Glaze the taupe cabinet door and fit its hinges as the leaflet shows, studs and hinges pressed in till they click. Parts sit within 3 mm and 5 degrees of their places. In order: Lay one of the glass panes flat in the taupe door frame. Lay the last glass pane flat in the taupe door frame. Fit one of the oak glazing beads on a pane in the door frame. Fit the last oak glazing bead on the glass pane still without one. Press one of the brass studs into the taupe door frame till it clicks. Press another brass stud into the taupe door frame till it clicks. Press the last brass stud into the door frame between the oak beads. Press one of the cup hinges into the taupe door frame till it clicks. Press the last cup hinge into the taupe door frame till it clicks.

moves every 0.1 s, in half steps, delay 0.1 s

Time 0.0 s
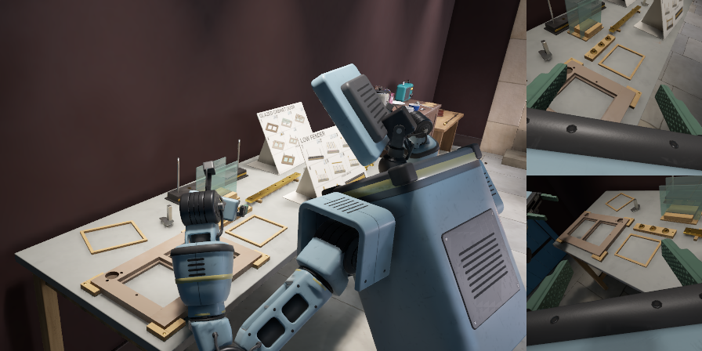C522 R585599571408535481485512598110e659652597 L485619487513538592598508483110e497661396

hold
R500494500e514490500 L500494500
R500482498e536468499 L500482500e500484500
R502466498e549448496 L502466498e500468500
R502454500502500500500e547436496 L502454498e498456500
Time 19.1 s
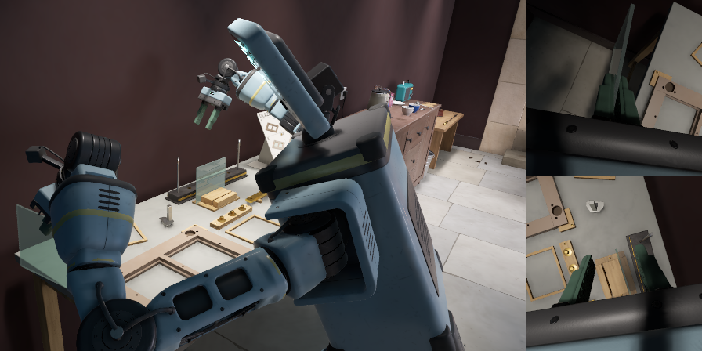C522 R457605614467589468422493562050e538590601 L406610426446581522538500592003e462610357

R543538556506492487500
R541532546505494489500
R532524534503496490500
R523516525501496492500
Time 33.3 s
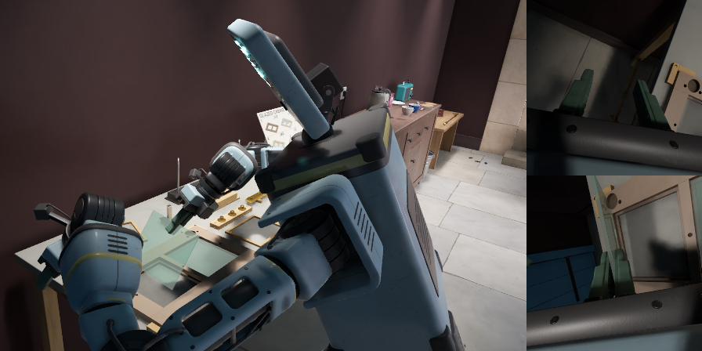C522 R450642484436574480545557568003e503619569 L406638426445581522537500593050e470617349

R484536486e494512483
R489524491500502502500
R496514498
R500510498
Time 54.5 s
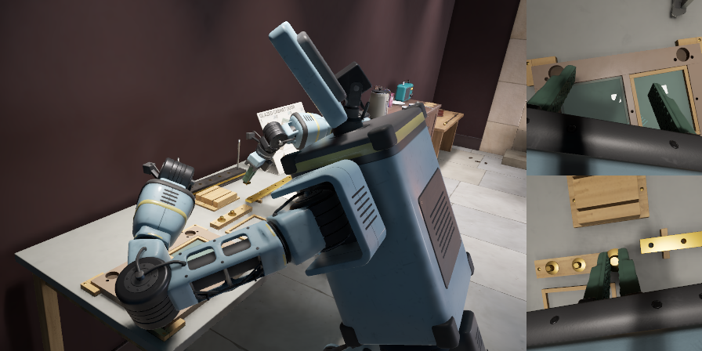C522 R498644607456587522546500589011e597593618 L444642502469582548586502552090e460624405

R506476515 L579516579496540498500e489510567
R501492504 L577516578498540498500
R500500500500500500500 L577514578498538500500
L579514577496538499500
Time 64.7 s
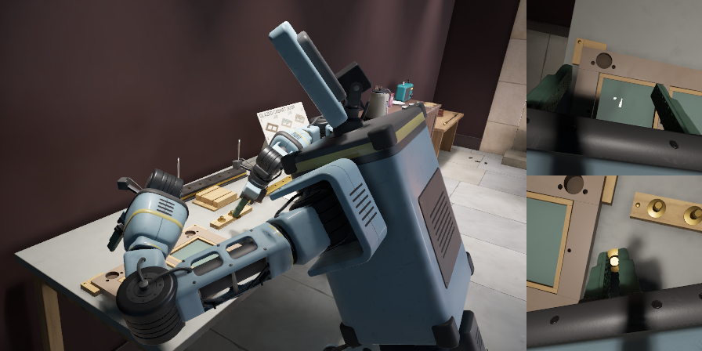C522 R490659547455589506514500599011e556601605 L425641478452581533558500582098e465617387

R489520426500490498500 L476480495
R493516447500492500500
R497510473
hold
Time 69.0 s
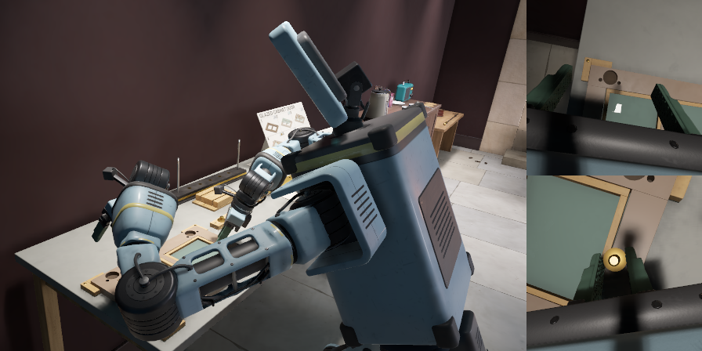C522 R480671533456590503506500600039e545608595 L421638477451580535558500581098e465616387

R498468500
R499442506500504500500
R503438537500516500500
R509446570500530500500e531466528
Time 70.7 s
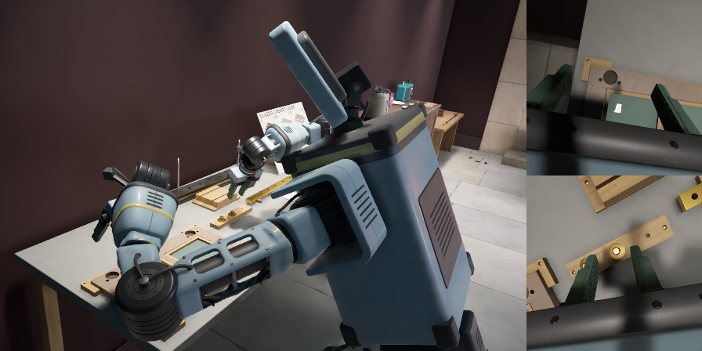C522 R488656585470589534575500566039e567599611 L421638477451580535558500581098e465616386

hold
R498500498
hold
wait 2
R495524505
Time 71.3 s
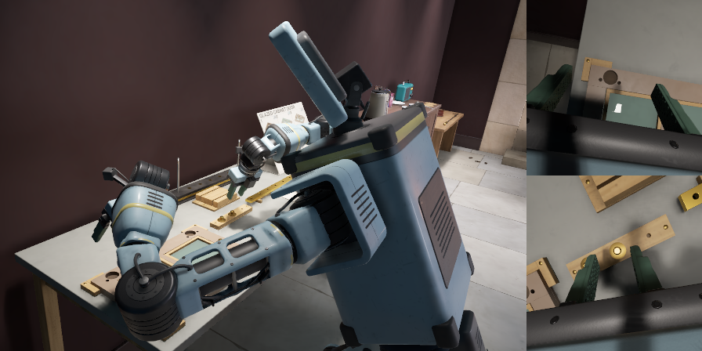C522 R488656584470589534575500566039e567599611 L421638477451580535558500581098e465616387

R491548511
R491560511
R493560509
R497552506502500500500
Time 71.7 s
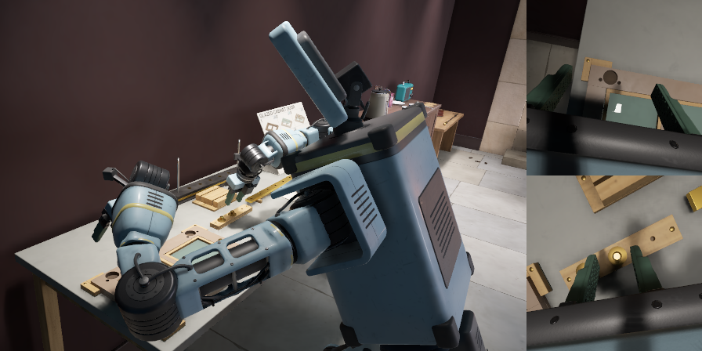C522 R486666586470589534575500566039e566605610 L421638477452580535558500581098e465616387

R498536502e495512495
R500518500
hold
hold
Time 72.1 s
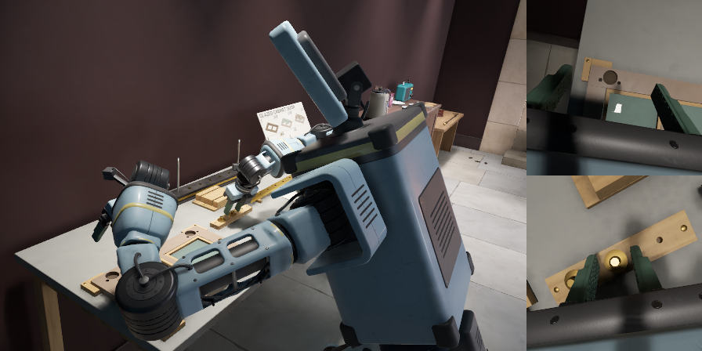C522 R486673587470589534575499566039e565607609 L421638477451580535558500581098e465616386

R500500500500500500460
hold
hold
hold
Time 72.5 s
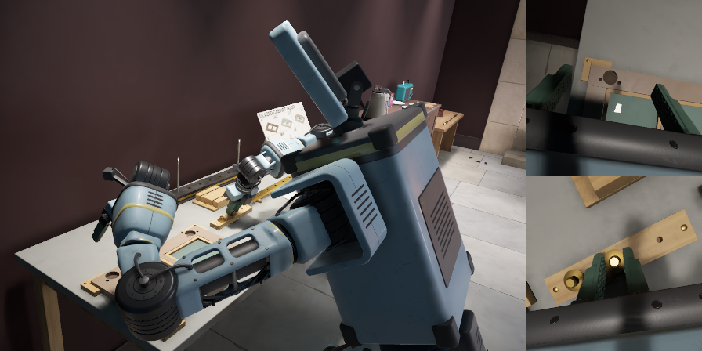C522 R486673587470589535575499566013e565607609 L421638477452580535558500581098e465616386

hold
hold
R500472502 L517506526498506500460
R501442504 L533512557498512500460
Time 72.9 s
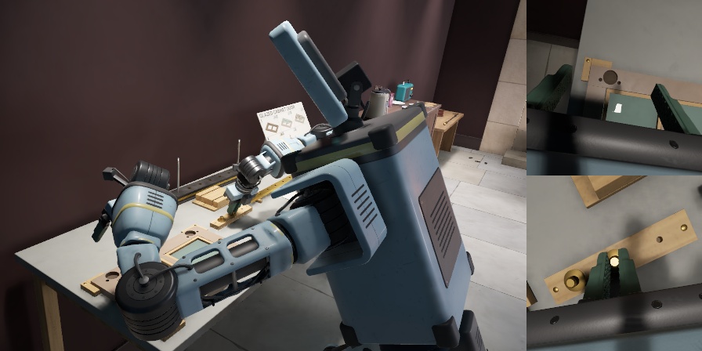C522 R486670587470589535575499566012e565606609 L422638479452580535560500580091e465617388

R509424521500492502500 L546514579496516498460
R521420539501482504500 L555518590496520498463
R531426554501474504500e581458531 L558518596496522498500
R538436563503468504500e597464529 L559520594496522498500
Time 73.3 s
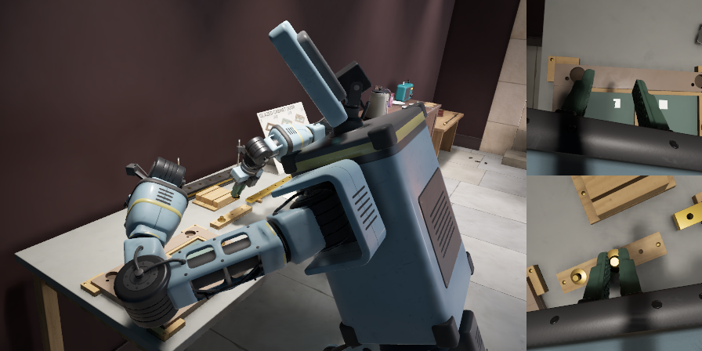C522 R490654595464588531566500575012e577597614 L433642498459582540571501571040e460622404

R538442567503466504500e598472521 L557518594496522499500
R536444563503468506500 L557518594496522499500
R530456550501476504500 L557518594496520498500
R521470537502482502500 L559520592496520498500e499504585
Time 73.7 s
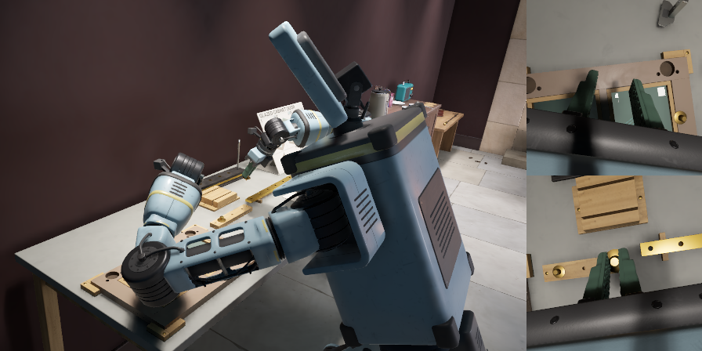C522 R498642608454586524547501588012e597593618 L446646519467584543581502558040e459626423

R510482519502490502500 L557520592496522498500
R503494504 L555518592496522498500
R500500500 L557518592496522498500
L557518592496522498500
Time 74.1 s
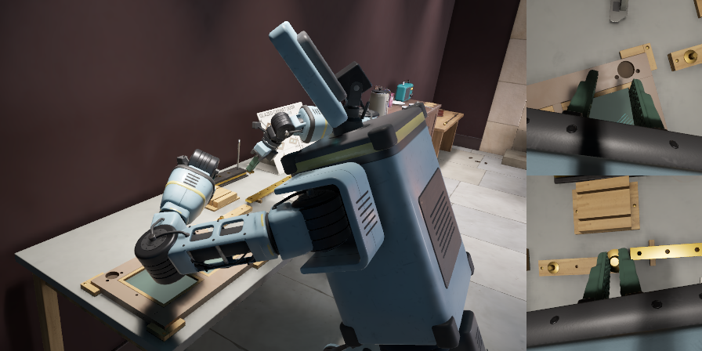C522 R499640610452585522543501590012e600592618 L458650539476586545590502544040e460626442

L557518592496520498500
L557518592496520498500
L555518590498520498500
L552518585498520500500
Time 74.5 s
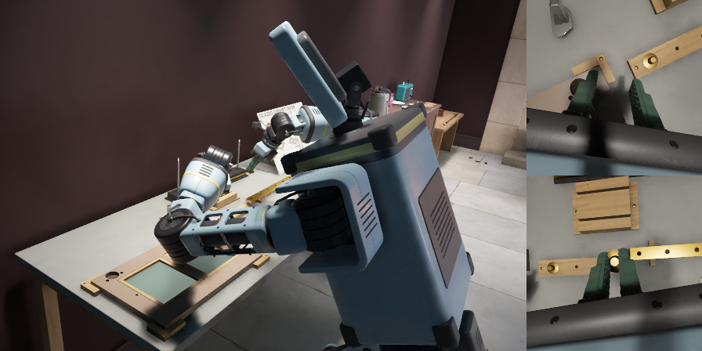C522 R499640610452585522543501590012e600592618 L471654560486588546596500529040e467626461

L542514568498516500500
L532508550498512500500
L515504526
hold
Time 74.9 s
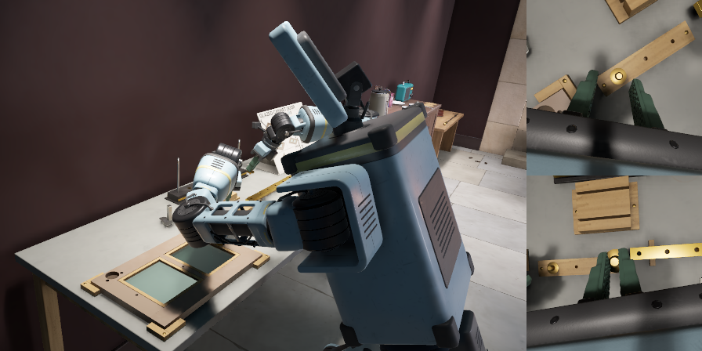C522 R499640610452585522543501590012e600592618 L478657571490589545598501520040e473624472

hold
L500500498
hold
hold
hold
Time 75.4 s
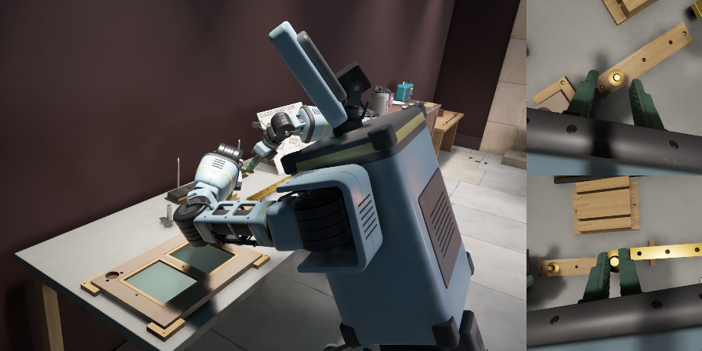C522 R499640610452585522543501590012e600592618 L478657571490588546598501520040e473624471

R500500502
hold
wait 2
L503522508500502498500
L508546515
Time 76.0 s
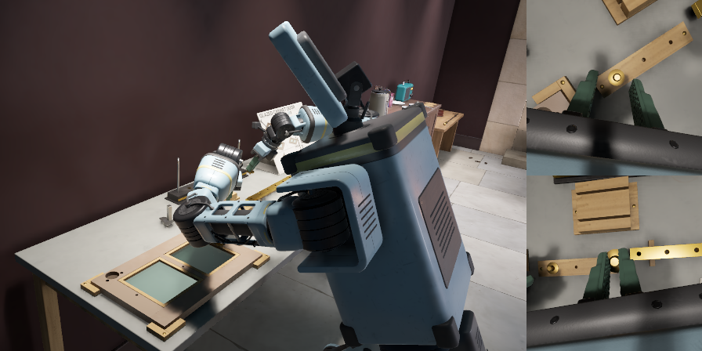C522 R499640610452585522543501590012e600592618 L479658572491588546598500520040e473625472

L510562517
L506562515
L505552509
L502538502
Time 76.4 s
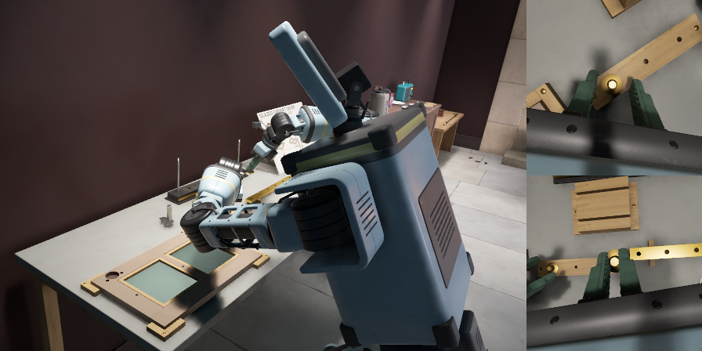C522 R499640610452585522543501590012e600592618 L480671575491589546598500520040e477630473

L500518500
hold
L500500500
L500500500500500500460
hold
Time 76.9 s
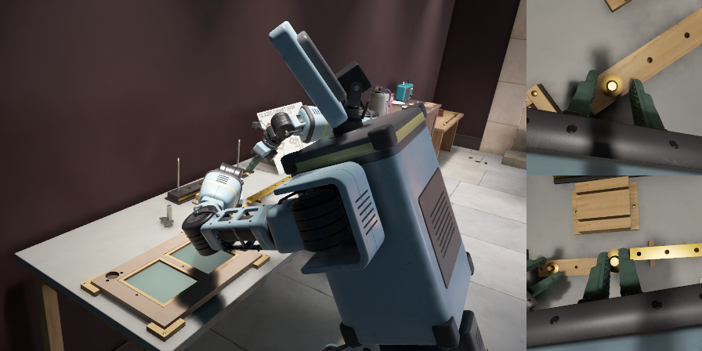C522 R499640610452585522543501590012e600592618 L480674575491588546598500520040e478631473

L500500500
hold
hold
hold
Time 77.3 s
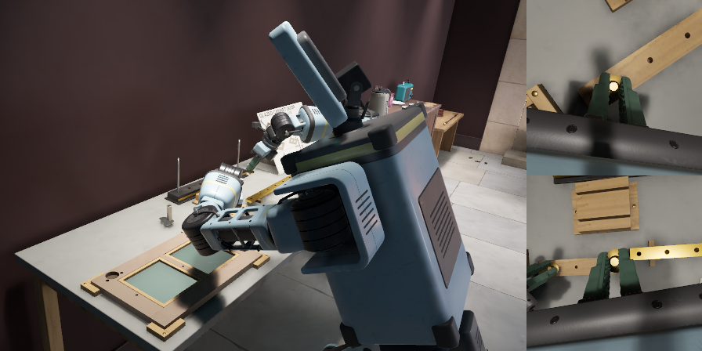C522 R499640610452585522543501590012e600592618 L480674575491588546598500520012e478631473

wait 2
L500472498
L499446494500498500500
L490442468500490500500
L480454439500480500500
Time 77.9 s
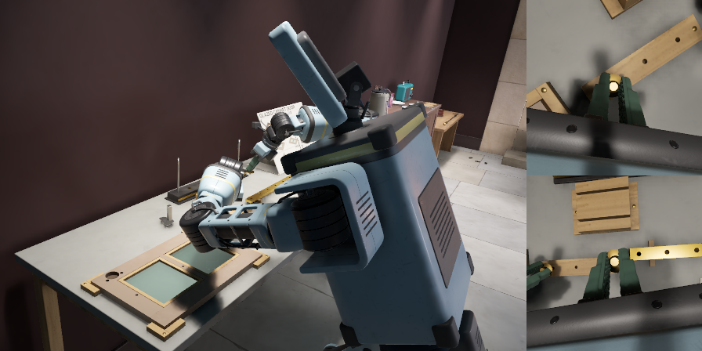C522 R499640611452585522543501590012e600592618 L480665572490588546597500523012e474628471

R500500498 L470476416500472498500
L468494407500468498500
L466504403500466500500
L466504401500466500500
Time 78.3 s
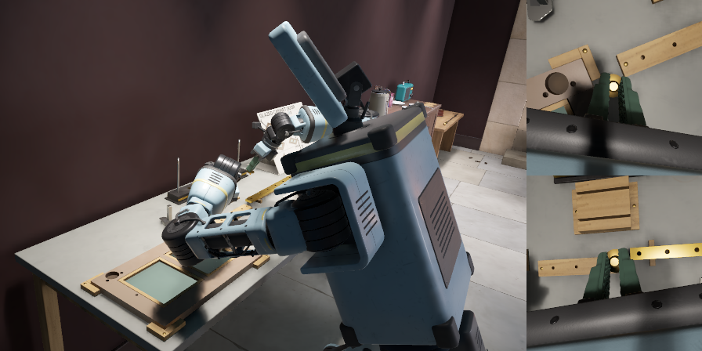C522 R499640610452585522543501590012e600592618 L472662552479588543590499544012e467631456

L466506401500466500500
L466504401498466500500
L466504401498466498500
L466504401500466498500
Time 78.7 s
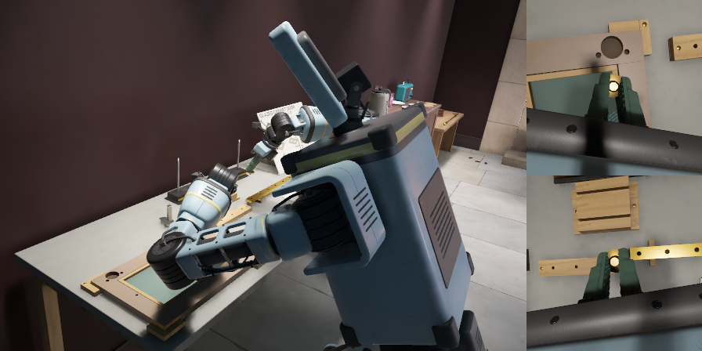C522 R499640610452585522543501590012e600592618 L465662531470588536575499566012e464634439

L466506401500466500500
L468506401498466500500
L466502403500466500500
L466504401500466500500
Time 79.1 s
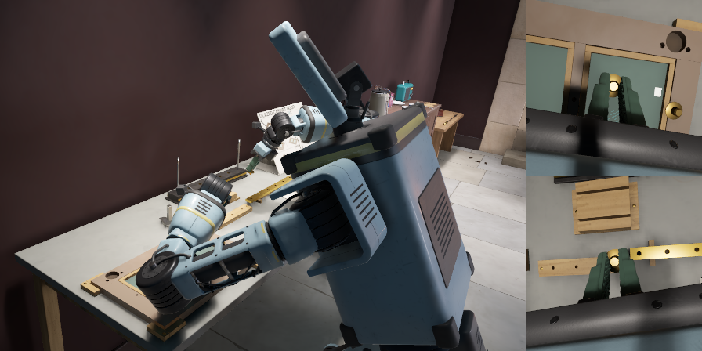C522 R499640610452585522543501590012e600592618 L457663509461588527556499583012e463636421

L468504401500466500500
L468504401498466500500
L468502401498468500500
L468502401500468500500
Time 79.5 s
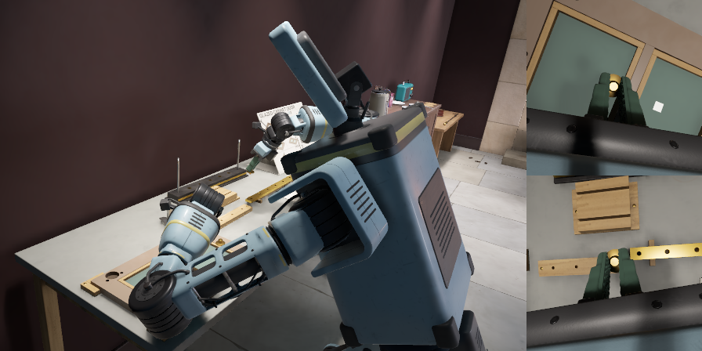C522 R499640610452585522543501590012e600592618 L450664487456588516533500594012e466634404

L468504403500466500500
L472504408500468498500
L477502427500476500500
L483500447500482500500
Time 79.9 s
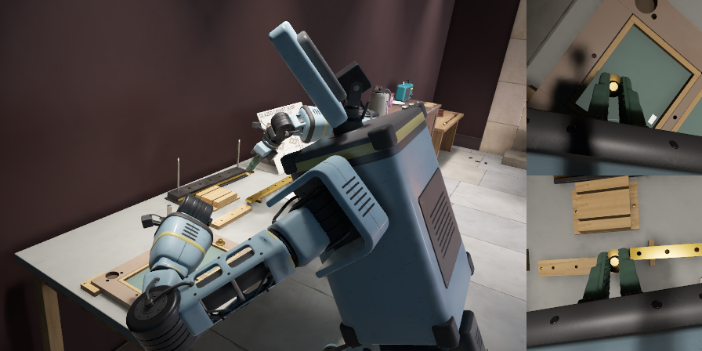C522 R499640610452585522543501590012e600592618 L444664467454588506511499599012e470630388

L491500473
L497500492498498500500
hold
hold
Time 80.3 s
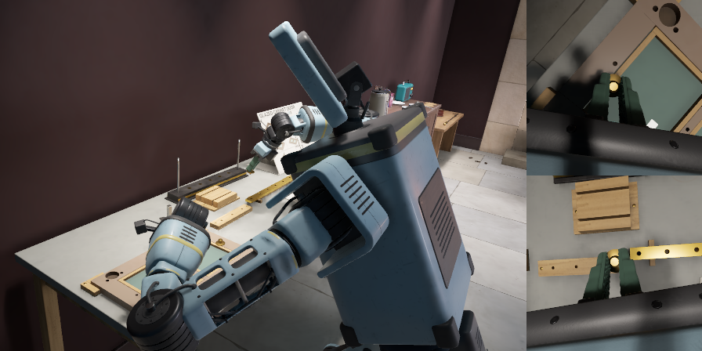C522 R499640610452585522543501590012e600592618 L443664464454589503507500600012e471628386

L479506503
L461514503
L461522503502498500500
L471524502e500500502
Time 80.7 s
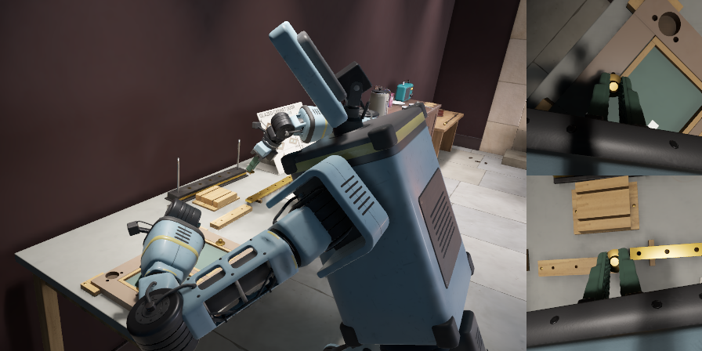C522 R499640610452585522543501590012e600592618 L437667464454589503506499600012e471629386

L486520502500500502500
L496512499
L500510500
L500512500
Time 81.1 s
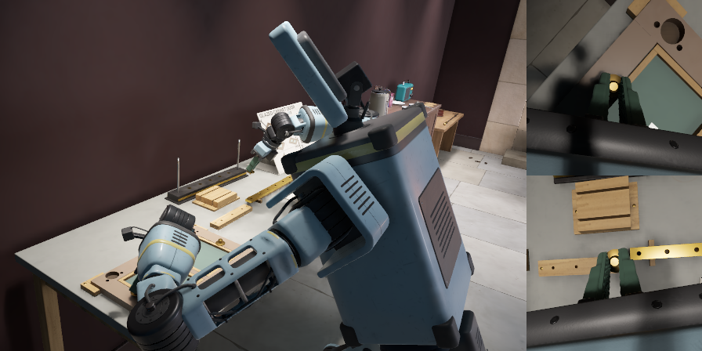C522 R499640610452585522543501590012e600592618 L435671465453588503506500600012e471629387

L500512500
L500510500
L500508500
hold
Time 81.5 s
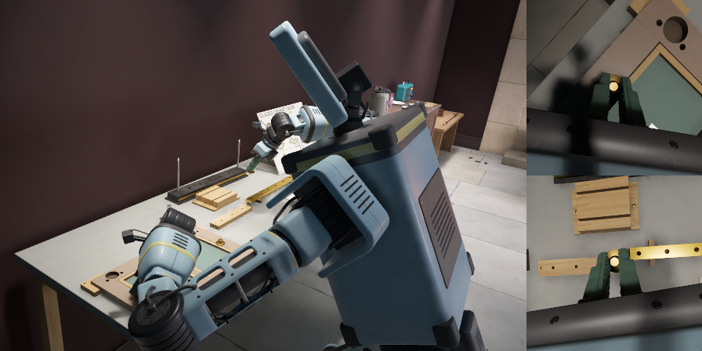C522 R499640610452585522543501590012e600592618 L435672465452588503506500600012e471630386

hold
L500516500
L500524502
L500534502
L500542502
L500548502
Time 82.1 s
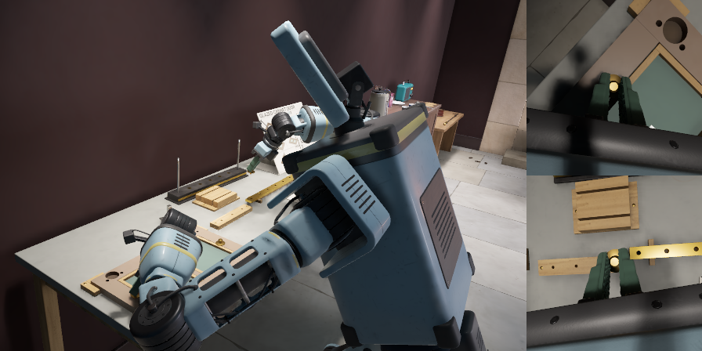C522 R500640610452585522543501590012e600592618 L435672465451587503506499600013e472630386

L500546502
L500548502
hold
hold
L502534502
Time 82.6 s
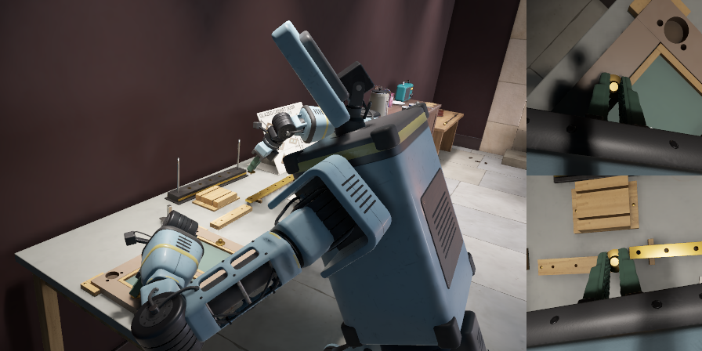C522 R500640610452585522543501590012e600592618 L435673464450587503505499600012e472631386

L502520502
L502510502
L502502502
L502498502
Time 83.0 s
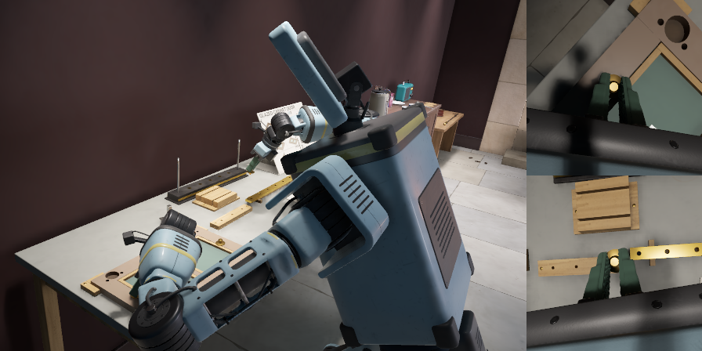C522 R499640610452585522543501590012e600592618 L435673464452588503506500600012e471630387

L502496502
hold
hold
R491506473500494498500 L502496502500500498514
R481514443500486498500 L502498502500500498528
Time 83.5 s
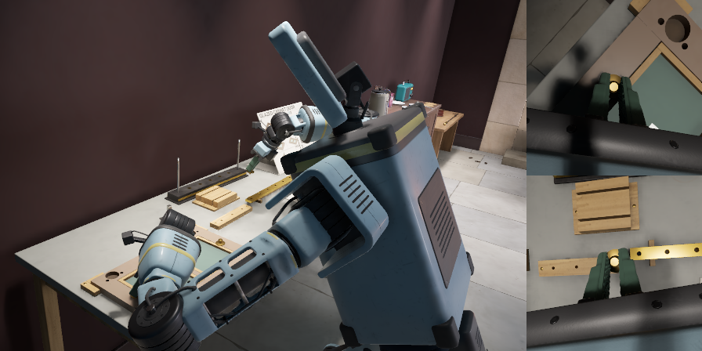C522 R499640610452585522543500590012e599592618 L435673464453588503506500600012e471630387

R474518420500480498500 L502498500
R470520407498478498500 L500494498
R468522401498476498500e439502492 L500470498
R468522401500476498500e435500490 L498442502500502502500
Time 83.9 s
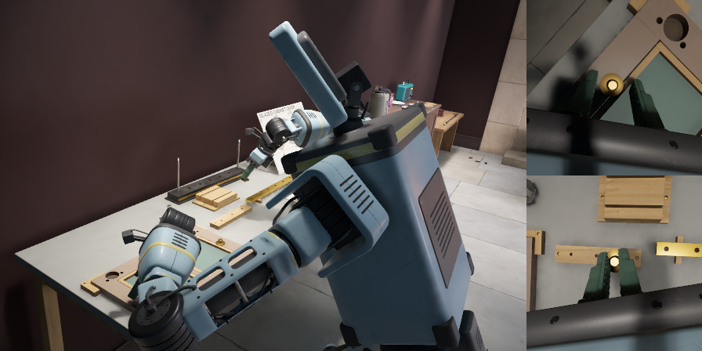C522 R493644592451586515529500596012e588594617 L435671465454589503506500600040e471629387

R468522401500476500500e435504488 L486420512501514504500
R470522401498476498500 L475414523503528506500
R468520401498478498500 L464420530503538508500
R468522401500478498500 L459434535503542510500
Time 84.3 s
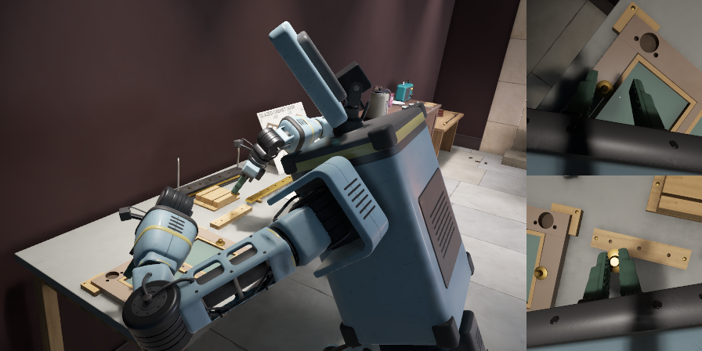C522 R486648570451587506511500599012e572595613 L431654468451586512521499598040e467623387

R468522403500476498500e425508468 L457444535504544513500
R468520403500476498500e430506467 L459446533504542513500
R470520401500476498500e427508458 L468454528503534508500
R470522401498476498500 L479468522503526506500
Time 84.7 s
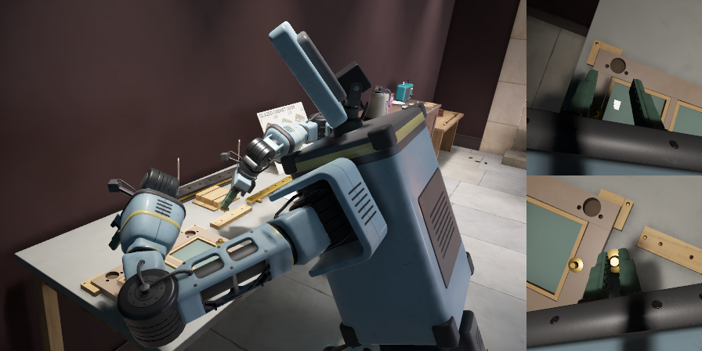C522 R479653548452588498493499600012e555597605 L423641475450582529550500586040e465618388

R470522401498476500500 L489486511501514504500
R470520401500476500500 L496494503
R470520401500476498500e435512439
R468520403500478498500e439508438
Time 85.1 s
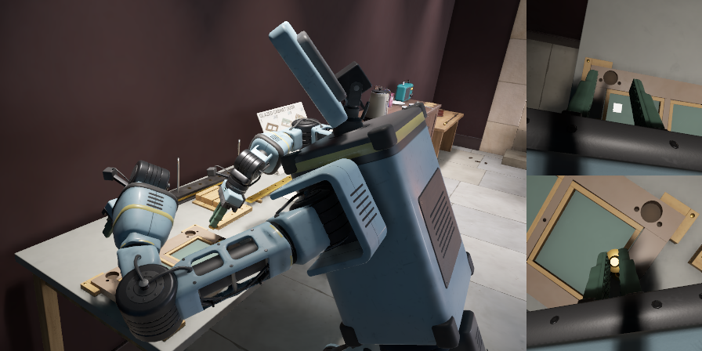C522 R473658526454588489475499597012e541601593 L420638478451580534558500582040e465618388

R470520405500478498500e444512434
R473520410498478498500e452516435
R479514427498482500500e464512447
R485510448500488500500
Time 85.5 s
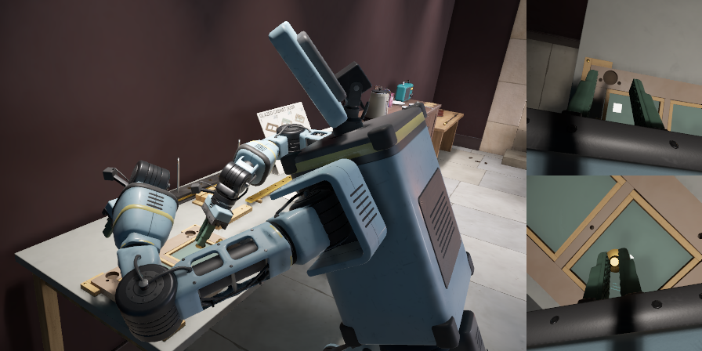C522 R466662506459589481459500591012e530604579 L420638478451580534558500582040e465618388

R491504475500494500500
R497502494
R502500500
hold
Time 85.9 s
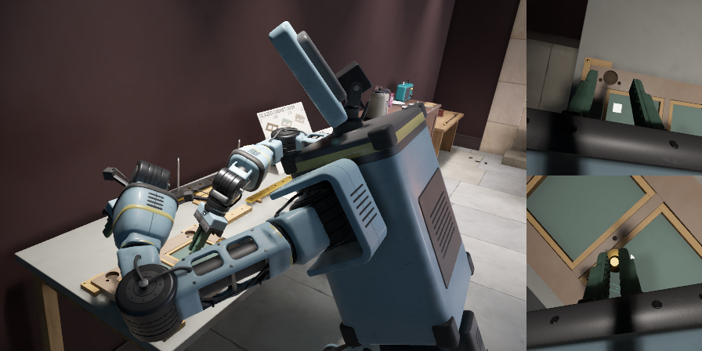C522 R465663501460589480456500590012e529604576 L420638478451580534558500582040e465618388

R496500499
R481506493
R468514486
R466522486
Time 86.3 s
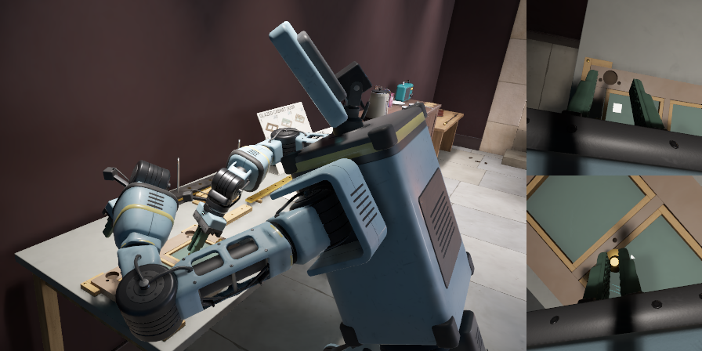C522 R462664500460589480456500590012e527606573 L420638478451580534558500582040e465618388

R473524489
R487518494
R496512499
R500510500
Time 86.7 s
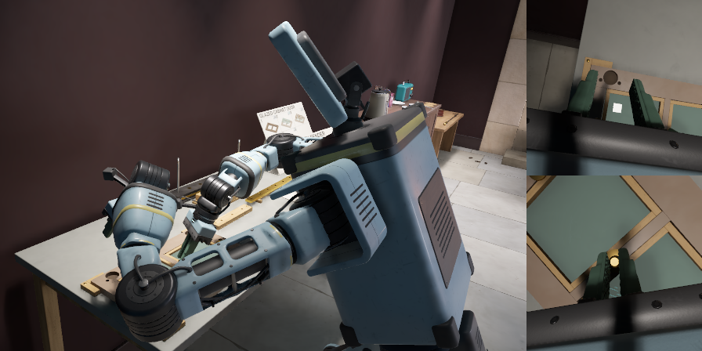C522 R457669498460589480456500590012e526608570 L420638478451580534558500582040e465618388

R500510500
R500512500
R500512500
hold
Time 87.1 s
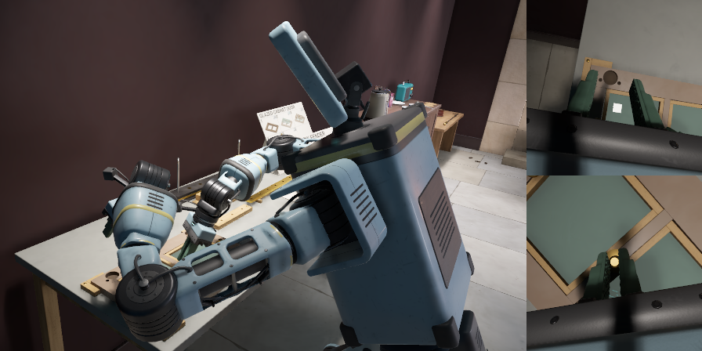C522 R457671498459589480456500590012e526610569 L420638478451580534558500582040e465618388

hold
R502514500
R502524500
R502532500
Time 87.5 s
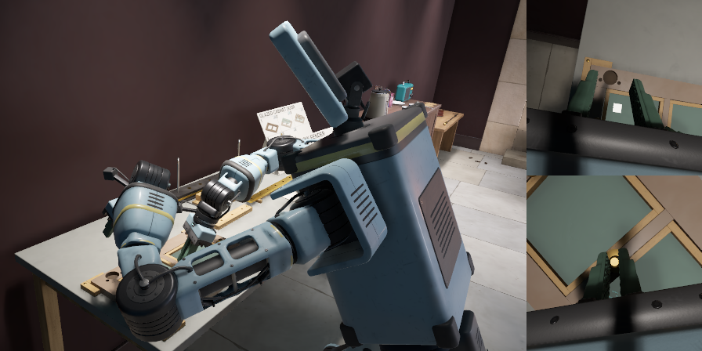C522 R457671498458589479456500590012e526610570 L421638478451580534558500582040e465618388

R502540500
R502546502502500496500
R502548502
R502550502
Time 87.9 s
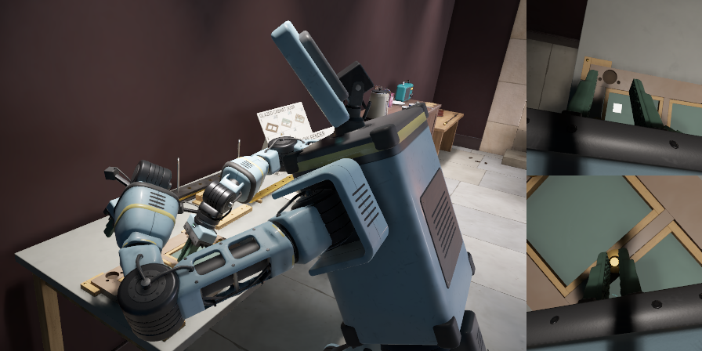C522 R457671498457588479456500590012e526611570 L421638478451580534558500582040e465618388

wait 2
R502534500
R502520500
R502510500
R502502500
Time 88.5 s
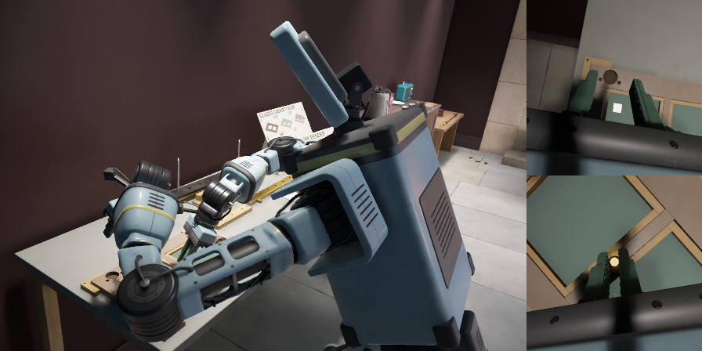C522 R457671498458588480456500590012e526610570 L420638478451580534558500582040e465618388

R502498500
R502496500
R502494500
hold
hold
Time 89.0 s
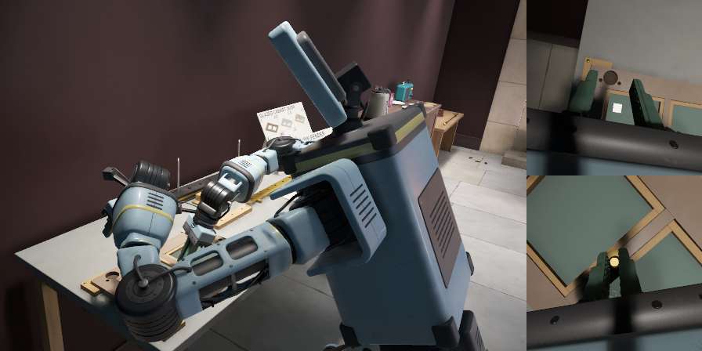C522 R457671498459589480456500590012e526610569 L420638478451580534558500582040e465618388

R502496500500500500514
R502498500500500500528
R502498500
R500492502e498488502
R500468502
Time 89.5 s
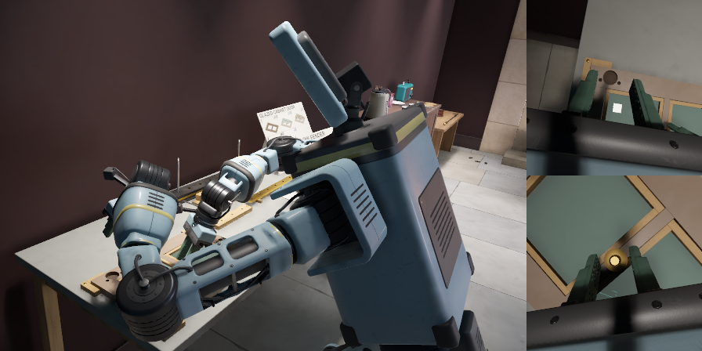C522 R458671498459589480456500590040e526609570 L421638478451580534558500582040e465618388

R501442504500500500510
R510424519500496500500
R521420541500494500500
R533430561500492500500
